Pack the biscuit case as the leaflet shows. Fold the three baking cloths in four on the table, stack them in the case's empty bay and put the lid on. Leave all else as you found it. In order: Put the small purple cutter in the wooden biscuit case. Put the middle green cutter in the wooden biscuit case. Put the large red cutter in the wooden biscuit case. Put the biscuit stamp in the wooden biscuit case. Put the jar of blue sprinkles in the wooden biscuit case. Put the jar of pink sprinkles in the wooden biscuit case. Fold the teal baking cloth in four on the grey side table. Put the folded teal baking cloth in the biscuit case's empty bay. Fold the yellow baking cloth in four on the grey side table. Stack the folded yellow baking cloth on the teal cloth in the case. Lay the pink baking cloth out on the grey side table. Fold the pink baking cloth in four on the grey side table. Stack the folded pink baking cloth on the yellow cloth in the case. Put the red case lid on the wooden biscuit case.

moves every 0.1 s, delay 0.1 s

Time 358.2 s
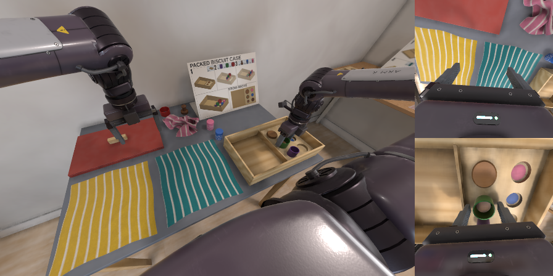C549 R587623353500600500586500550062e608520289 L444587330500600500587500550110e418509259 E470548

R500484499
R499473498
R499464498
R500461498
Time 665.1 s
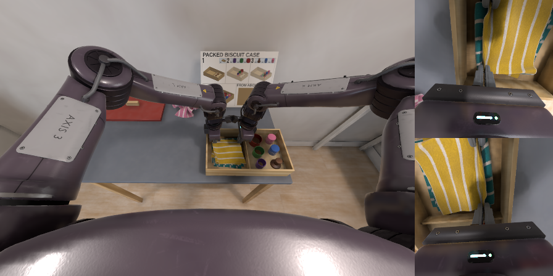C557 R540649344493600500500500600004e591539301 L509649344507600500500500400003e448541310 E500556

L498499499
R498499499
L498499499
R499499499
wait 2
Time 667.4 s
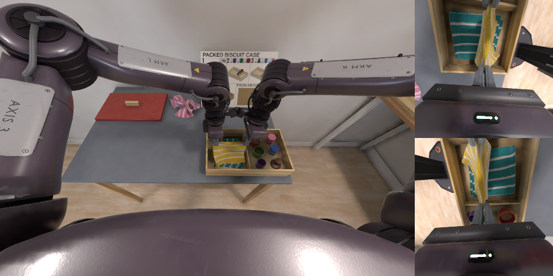C557 R539624325493599489500511599004e600527292 L509624325507599489500489401003e439526307 E500556

R499485483496500500500 L499485483496500500500
R499486482496500499500e501492496 L499486482496500500500e498493497
R499488482496500500500 L499488482496500500500
R499492482496500500500 L499492482496500500500
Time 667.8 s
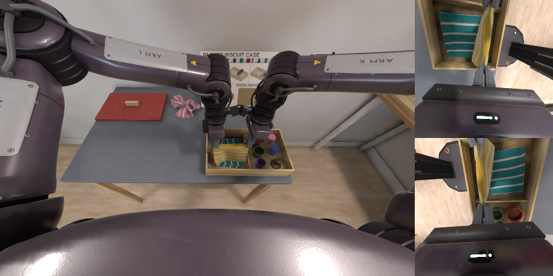C557 R539617318493598483500517599004e602524289 L509617318507598483500483401003e437523305 E500556

R499496483496500500500 L499496483496500500500
R499500486496500500500 L499501486497500500500
R499503489 L499504490498500500500
R499503493498500500500 L499503492498500500500
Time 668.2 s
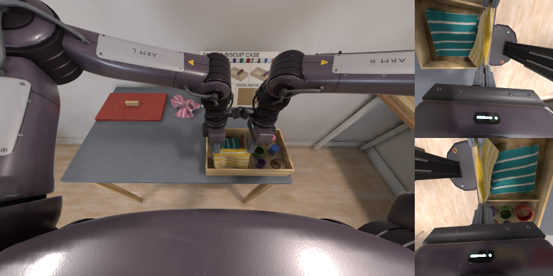C557 R539615312493597478500523597004e603524288 L509616312507597478500478403003e436523306 E500556

R499502495 L499502494
hold
hold
hold
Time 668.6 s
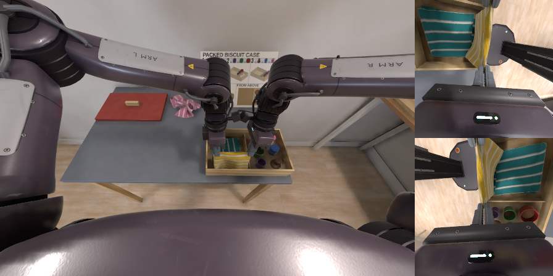C557 R539617309492597476500524597004e604525288 L509617309507597476500476403003e435524306 E500556

hold
hold
hold
hold
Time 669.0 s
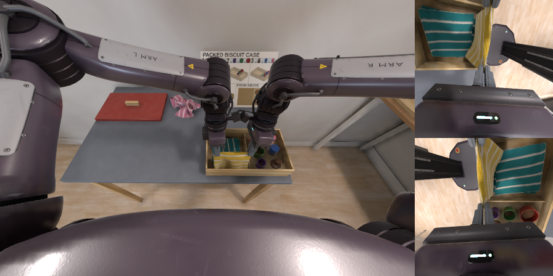C557 R539617310492597476500524597004e604525288 L509617309507597476500476403003e435524306 E500556

hold
hold
hold
hold
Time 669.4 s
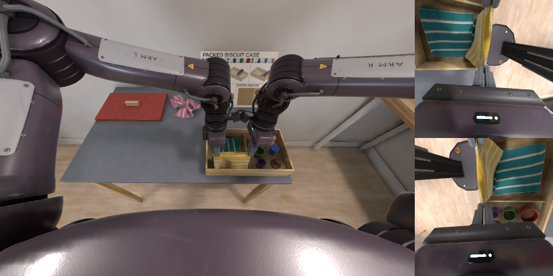C557 R539617310492597476500524597004e604525288 L509617310507597476500476403003e435524306 E500556

hold
hold
hold
hold
hold
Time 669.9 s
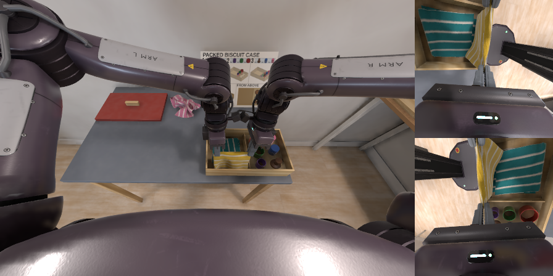C557 R539617310492597476500524597004e604525288 L509617310507597476500476403003e436524306 E500556

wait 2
R499501498 L499501498
R499503498 L499503497499500500500
R499506497499500500500 L499506496
R499508496498500500500 L499508496498500500500
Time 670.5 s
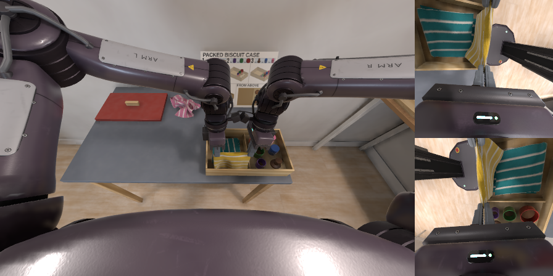C557 R539617309492597476500524597004e604525288 L509618309507597475500475403003e436524306 E500556

R499510497497500499500 L499510497
R499511499 L499511500498500500500
R499509505498500500500 L499509505497500499500
R499507509498500500500 L499507510
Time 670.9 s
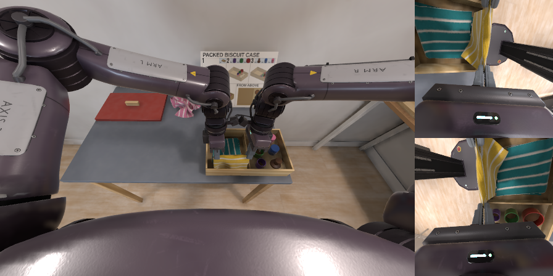C557 R539622309493596473500527596004e602527290 L509622309506596473500473404003e437527307 E500556

R499505512498500500500 L499506512498500500500
R499505513e490499508 L499505513
R500506514 L499506514
R499506516502500500500 L499507516502500500500
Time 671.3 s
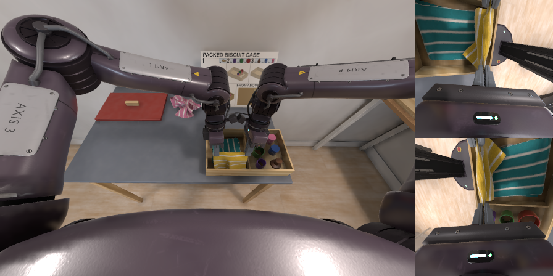C557 R539625314493595470500530595004e599528293 L509625314507595469500469405003e439530308 E500556

R499507517503500500500 L499507517503500500500
R499507518503500500500 L499507517504500500500e509500500
R499507517503500500500 L499507517504500500500
R499507517504500500500 L499507517504500500500
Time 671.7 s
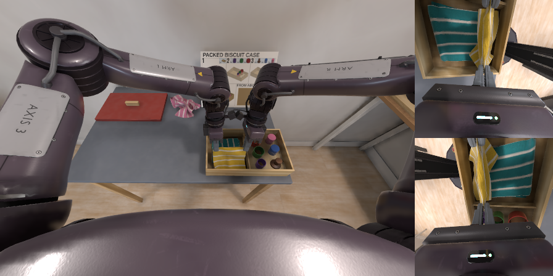C557 R539628322493596473500527596004e595529296 L509629322506596473500473404003e442530308 E500556

R500508516505500500500 L499508516504500500500
R500509515505500500500 L499509515505500499500
R499509515505500500500 L499509514505500499500
R498509514505500500500 L499509514506500500500
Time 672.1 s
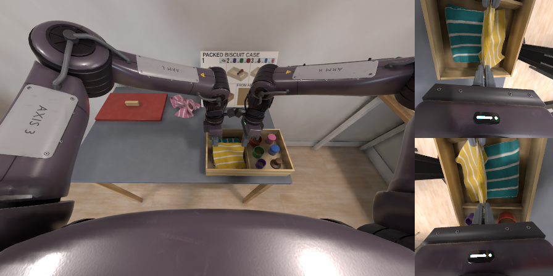C557 R539632330492597479500521598004e594531298 L509632329507598479500479402003e444532308 E500556

R499509514506500499500 L499509514506500500500
R500510513506500499500e495503504 L499510514505500500500
R500510514506500500500e494502504 L499510515505500500500
R499509515506500500500 L499509514506500500500
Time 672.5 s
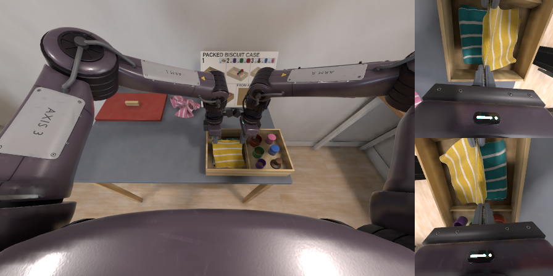C557 R539637336493599487500513599004e592533299 L509637336507599487500487401003e446534309 E500556

R499508513505500500500 L499509512506500500500
R499508511505501500500 L499508511505500500500
R499508509505500500500 L499508510505500500500
R500507508505500500500 L499507509505500500500
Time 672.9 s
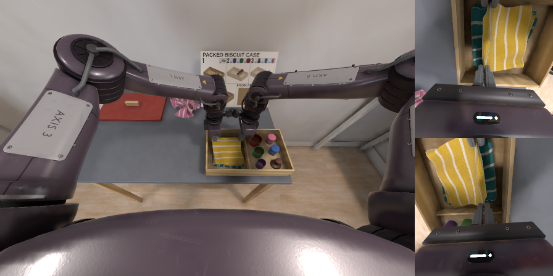C557 R539641342493600494500506600004e591534300 L509641342507600494500494400003e448536309 E500556

R499507508505500500500 L499507508505500500500
R499507508505500500500 L499507508505500500500
R499506508504500500500 L498507507504500500500
R499505507504500500500 L498506506503500500500
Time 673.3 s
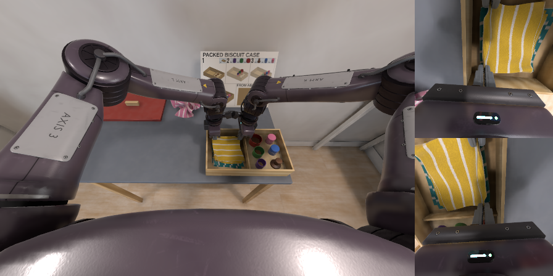C557 R539645346493600501500499600004e591536301 L509645346506600502500502400003e449538310 E500556

R499504504 L499504504503500499500
R499502501502500500500 L500501502
R499500500 L499500500
hold
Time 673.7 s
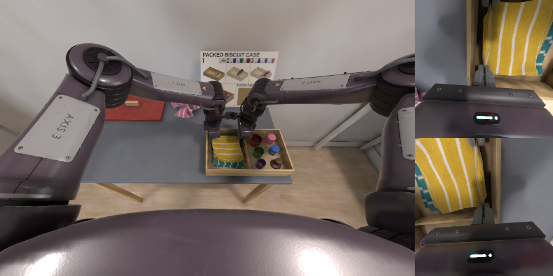C557 R539647349493600505500495600004e590538301 L509647349507600505500505400003e449539310 E500556

hold
L499499499
hold
R499499499500500500516 L499499499500500500516
L499499498
R499498497 L499498497
R499498496 L499498496
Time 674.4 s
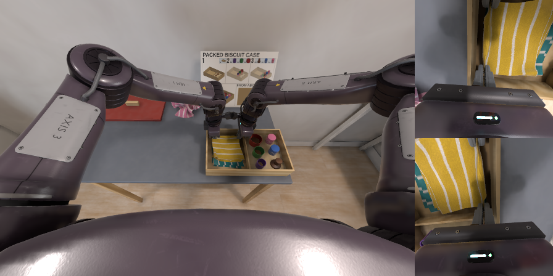C557 R539647349492600505500495600004e591538301 L509647349507600505500505400003e449540310 E500556

R500497495 L499497495e503496499
R500497495 L499497495e503495499
R499496495 L499497495e501499500
R499495496 L499496496e500500500
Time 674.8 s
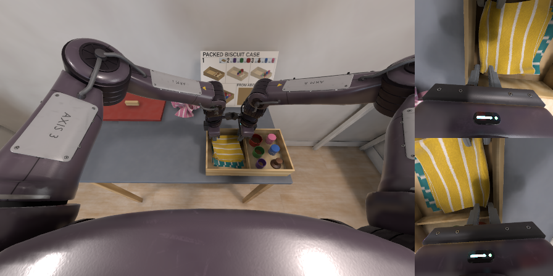C557 R539646347493600505500495600020e592537300 L509646347507600505500505400019e449537309 E500556

R499495498 L499495497
R499495499 L499495498
hold
hold
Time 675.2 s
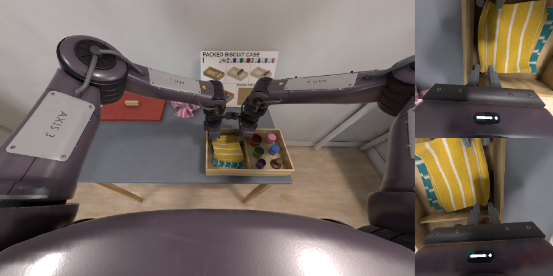C557 R539644347492600506500494600020e592536300 L509644346507600505500505400019e448536309 E500556

hold
hold
R499497498499500500500 L499497499
R499495498 L499495499499500500500
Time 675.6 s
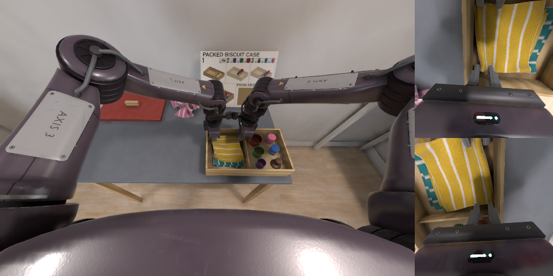C557 R539644347492600505500495600020e592536300 L509644346507600505500505400019e448536309 E500556

R499491498498500499500 L499491498498500500500
R499487498497500499500 L499487497497500500500
R499484499497500500500 L499485498497500500500
R500483498498500500500 L499483499498500500500
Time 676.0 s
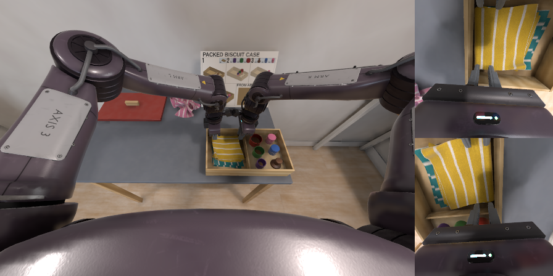C557 R539640346493600502500498600020e592535300 L509640346507600502500502400019e448535309 E500556

R500480498e499489498 L499479498
R498476498500500500515e498487498 L498476497499500500515
R494476496e496489499 L492476496
R489478494 L484479494
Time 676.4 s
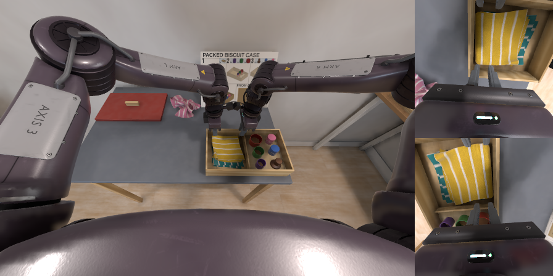C557 R539631346493600501500499600020e592530298 L508631346507600500500500400019e446530308 E500556

R483484492 L475484492
R479489490499500499500 L468489490
R478491488 L465492488500500501500
R477491488 L465492488
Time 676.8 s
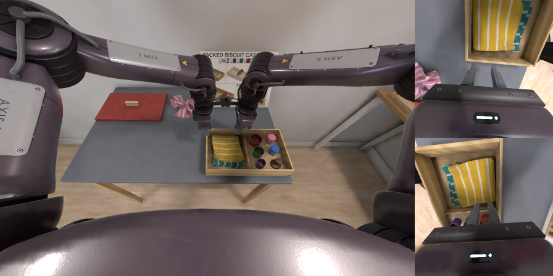C557 R532625342494600500500500600020e590527298 L497625342507600500500500400034e436525306 E500556

R478492488 L466492488e473491491
R479492488 L467492489e474490489
R480493489500500499500 L470492489500500501500e476494490
R483494491 L474494490e480497491
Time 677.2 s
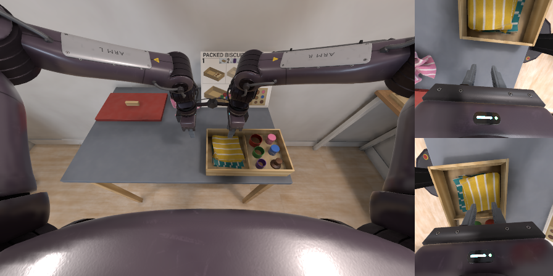C557 R523622338494600500500500600035e586525300 L483622338506600500500500400034e422520301 E500556

R488495494 L482495494e487497493
R494497496 L489497496
R498498497 L495498498
R500499498 L499500498
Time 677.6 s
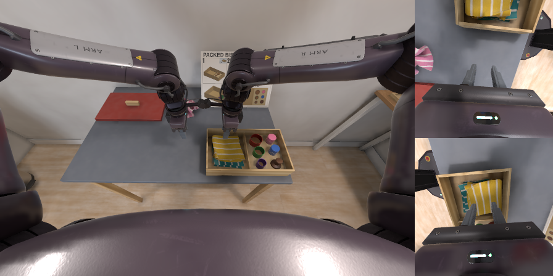C557 R518620336495600500500500600035e583524301 L476620336505600500500500400034e415518298 E500556

hold
hold
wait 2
L501499499
R501500499
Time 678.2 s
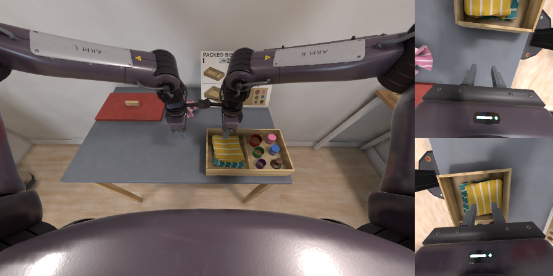C557 R518620335495600500500500600035e583524301 L475620335505600500500500400034e415518298 E500556

hold
hold
hold
B502502500
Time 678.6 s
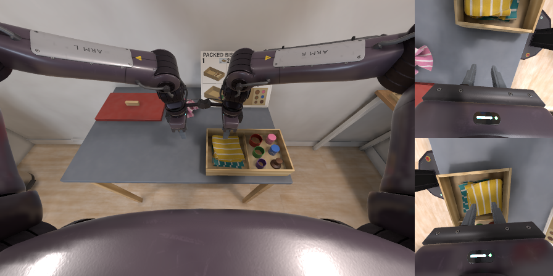C557 R518620336495600500500500600035e583524301 L476620336505600500500500400034e415518298 E500556

B506506500
B513511500
B521517501
B528522501
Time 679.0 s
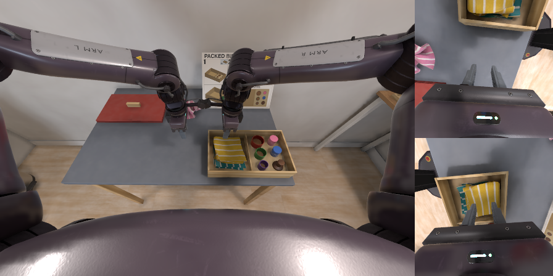C556 R518620336494600500500500600035e583525301 L475620336505600500500500400034e415519298 E500556

B534527500
B538530500
B541533501
B544536501
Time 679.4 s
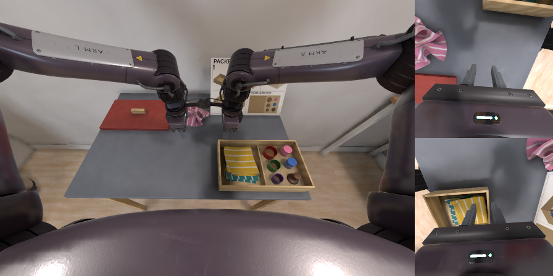C557 R518620336495600499500501600035e584525299 L476620336505600500500500400034e417519296 E500556

B546537500
B546538500
B545537501
B544535501
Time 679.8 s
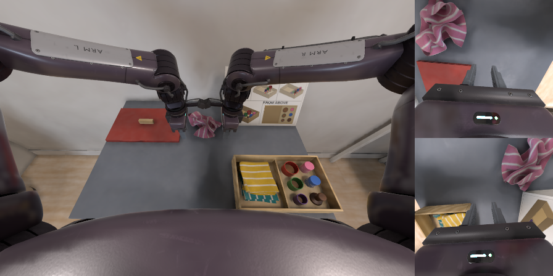C557 R518620336495600499500501600035e585524298 L476620336505600500500500400034e417518295 E500556

B541533501
B537530501
B532526500
B527521500
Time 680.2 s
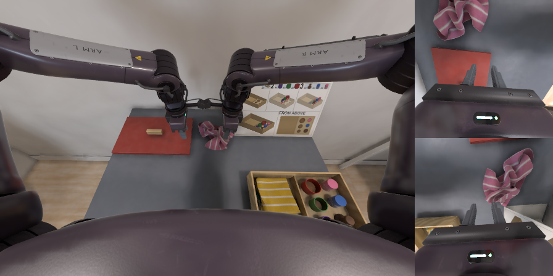C557 R518620335495600499500501600035e585524299 L476620335505600500500500400034e417518295 E500556

B521517500
B513511500
B506505500
hold
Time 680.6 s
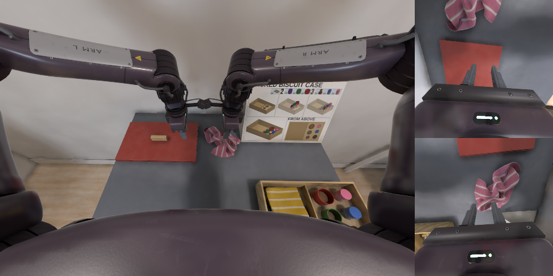C557 R519620335495600499500501600035e584524300 L476620335505600500500500400034e416518296 E500556

hold
hold
hold
hold
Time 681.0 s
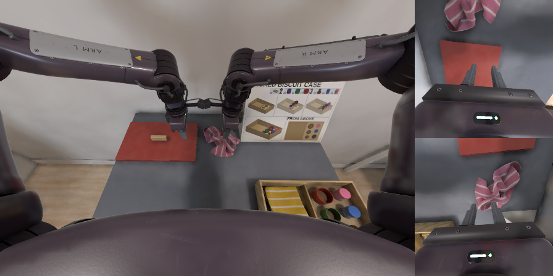C557 R518620336494600500500500600035e582524302 L476620336505600500500500400034e415518298 E500556

hold
hold
hold
hold
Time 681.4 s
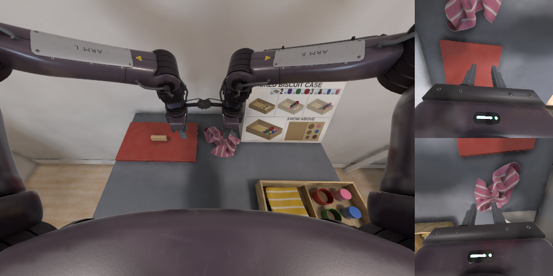C557 R518620335495600499500501600035e583524301 L476620335505600500500500400034e415518298 E500556

R504499496 L502500499500501500500
R508499494 L503500499500502500500
R516499489 L506500498500503500500
R522499485 L508501497500505500500
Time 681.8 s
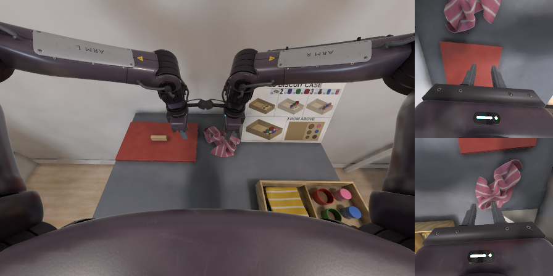C557 R520620334495600500500500600035e585524300 L476620335505600500499500400034e416518298 E500556

R525498483 L510501497500506500500
R526498482 L511501498500506500500
R527498482 L510502498500506500500
R526499483e522499483 L511503498501506500500
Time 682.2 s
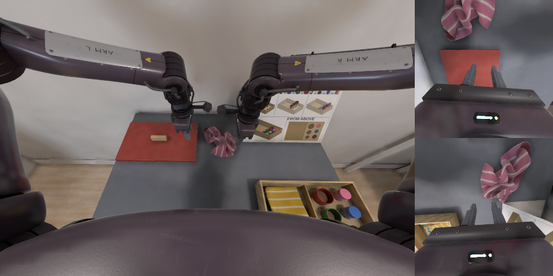C557 R531619327494600500500500600035e595525295 L481621335505600499489500401034e419519300 E500556

R520499486500501499500 L517507498501507500500
R514498489 L523511499500508500500
R511499491 L526513500500508500500
R510499492 L526514500500508500500
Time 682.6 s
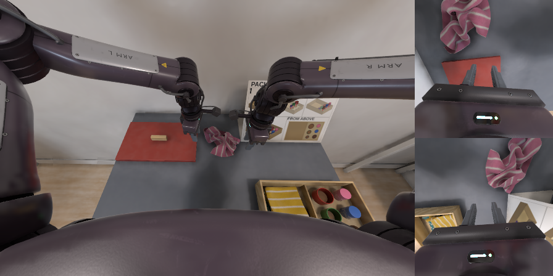C557 R540619322495600500501500600035e604524288 L489625335505600499478500402034e426520303 E500556

R510499492 L526515499500508501500e530508508
R510499492500499499500 L526514498501508501500e532508507
R510498493 L526514499501508500500e530511506
R508498493500500499500 L525515499500508500500e528513505
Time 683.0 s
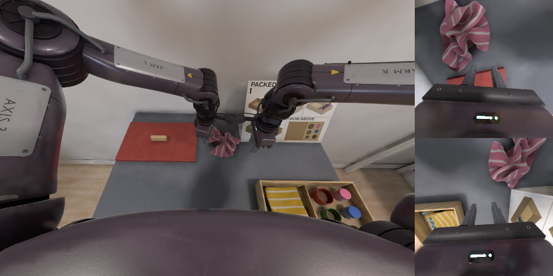C557 R544619318496600500500500600035e608525284 L501632335503600499466500406034e438524306 E500556

R506499494 L519517499500507500500e524514504
R505499495 L513518499501505500500e518513503
R503499496 L506518499e511514503
L501518499e506514503
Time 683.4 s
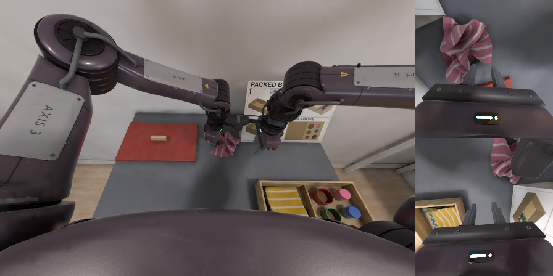C557 R548619316496600500500500600035e610525281 L509640335502600499458500409034e448529308 E500556

L499516499e505511502
L499513499
L499509499
L499505499
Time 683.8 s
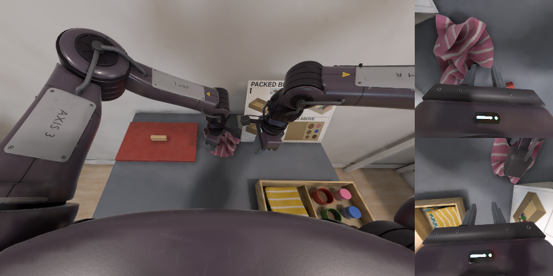C557 R548619316496600500500500600035e611526281 L509646335503600499458500409034e450534309 E500556

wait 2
L499499499
hold
L499500499
L500502499
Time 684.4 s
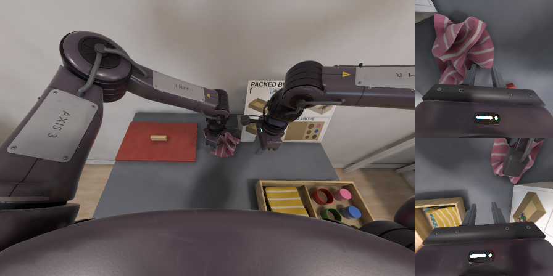C557 R548619316496600500500500600035e611525281 L509647335503600499458500409034e450535309 E500556

L500505499
L500508499
L500510499
L500510499
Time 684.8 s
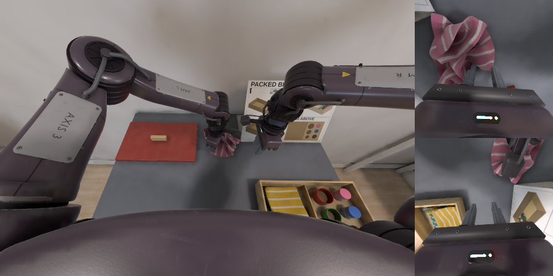C557 R548619316496600500500500600035e611525281 L510650335503600499458500409034e451537309 E500556

L500509499
L500508499
L500506499
L499504499e500509501
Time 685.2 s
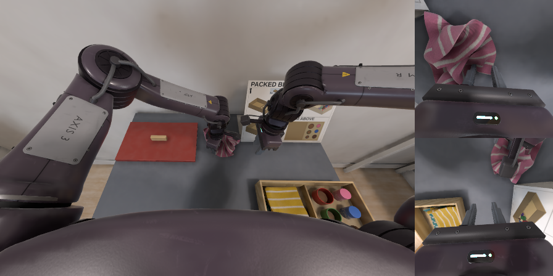C557 R548619316496600500500500600035e610525281 L510654335503600499458500409034e453540310 E500556

L499502499e496511502
Le498507501
hold
hold
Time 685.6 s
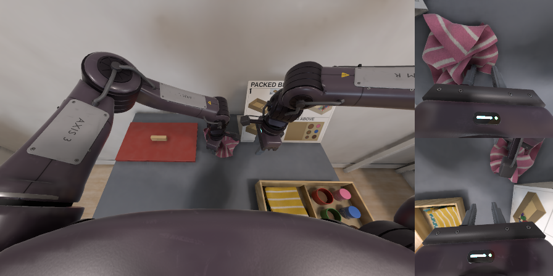C557 R548619316496600500500500600035e611525281 L510655335503600499458500409034e452543310 E500556

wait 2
L499500498500500500494
hold
L499500499
L499500499500500500497
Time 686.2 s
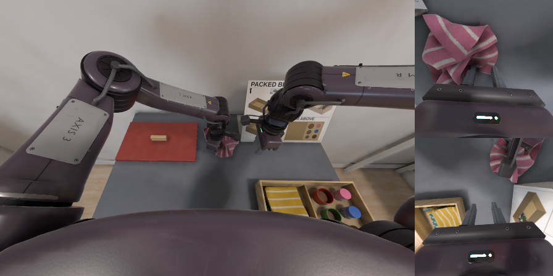C557 R548619316496600500500500600035e611525281 L510655335503600499458500409031e451543310 E500556

L499500498500500500494
L498500497
L498500497499500500494
L498500497
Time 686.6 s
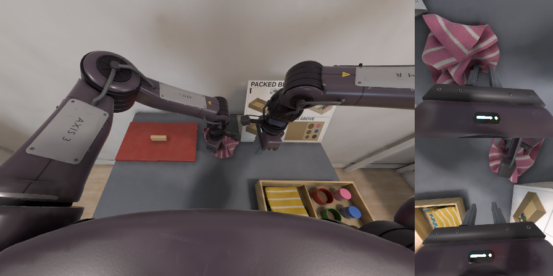C557 R548619316496600500500500600035e610526281 L510655335503600499458500409022e451543310 E500556

L498500497500500500494
L498500497
L498500497500500500497
L497500496
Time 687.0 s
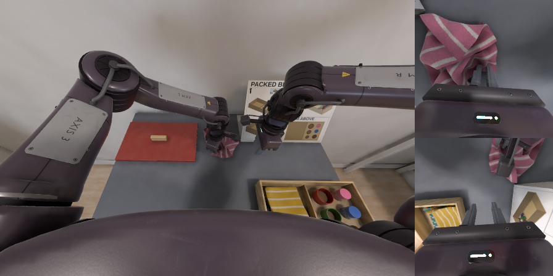C557 R548619316496600500500500600035e611525281 L510655334503600499458500409011e451542310 E500556

L497500497500500500497
hold
L499501499
hold
